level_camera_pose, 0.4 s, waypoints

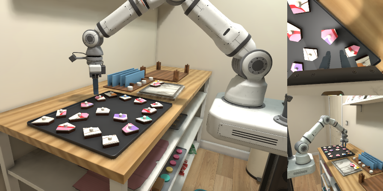R -205 246 796, 0 100 0, -28 0 96, 26. Base. Camera 1200, 1 31 95, 100 -4 0
R449561449500600500472500596026 B500500500

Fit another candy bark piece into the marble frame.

R422565418500600500474500597026
